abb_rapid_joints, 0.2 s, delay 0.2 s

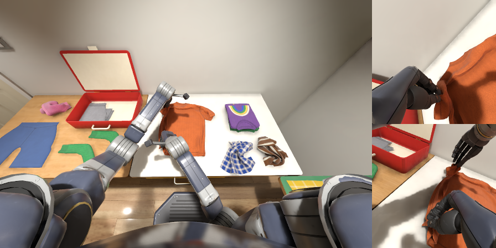R joints -91 18 54 94 -18 -63 38, 405 131 817, -4 36 -93, 100 9 -1, 0, tips 14 41 125, 22 51 126, 6 52 127, -13 47 122, -28 49 109. L joints 5 49 -39 61 1 -74 27, 659 120 860, 0 20 -98, -100 -2 0, 0, tips 15 -42 125, 23 -53 126, 4 -51 125, -12 -47 122, -28 -49 109. Torso joints 579. Base. Head 0 54. Camera 106 1 1430, 58 0 -81, 0 -100 0
T_ROB_R: MoveAbsJ [-91.5,18.3,54.0,94.4,-18.2,-63.3,37.6], vmax, fine, tool0;
T_ROB_R: g_MoveTo 0.0;
T_ROB_R: Set_thumb [14.4,40.6,125.2];
T_ROB_R: Set_index [22.3,51.1,125.9];
T_ROB_R: Set_middle [6.3,51.6,127.1];
T_ROB_R: Set_ring [-12.6,46.6,122.0];
T_ROB_R: Set_little [-27.8,48.8,109.4];
T_ROB_L: MoveAbsJ [4.8,48.8,-38.7,61.3,1.0,-73.9,27.5], vmax, fine, tool0;
T_ROB_L: g_MoveTo 0.0;
T_ROB_L: Set_thumb [15.1,-41.6,125.3];
T_ROB_L: Set_index [22.5,-52.7,126.4];
T_ROB_L: Set_middle [4.2,-50.7,125.5];
T_ROB_L: Set_ring [-12.4,-46.9,121.8];
T_ROB_L: Set_little [-27.8,-49.1,109.5];
Set_torso [578.9];
Set_base [0.0,0.0,0.0];
Set_head [0.1,54.4];

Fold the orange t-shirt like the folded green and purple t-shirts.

T_ROB_R: MoveAbsJ [-89.7,9.5,51.8,97.8,-7.5,-58.5,41.9], vmax, fine, tool0;
T_ROB_R: Set_thumb [20.6,81.2,102.7];
T_ROB_R: Set_index [18.9,29.9,115.1];
T_ROB_R: Set_middle [4.9,37.3,119.2];
T_ROB_R: Set_ring [-12.6,47.3,122.0];
T_ROB_R: Set_little [-27.9,49.1,109.4];
T_ROB_L: MoveAbsJ [2.4,49.5,-42.5,59.4,3.8,-69.4,21.9], vmax, fine, tool0;
T_ROB_L: Set_thumb [20.3,-82.1,102.8];
T_ROB_L: Set_index [18.2,-28.3,114.6];
T_ROB_L: Set_middle [4.9,-40.3,119.8];
T_ROB_L: Set_ring [-12.3,-47.6,121.7];
T_ROB_L: Set_little [-27.8,-49.6,109.4];
Set_base [0.1,0.0,0.0];
Set_head [0.2,54.4];
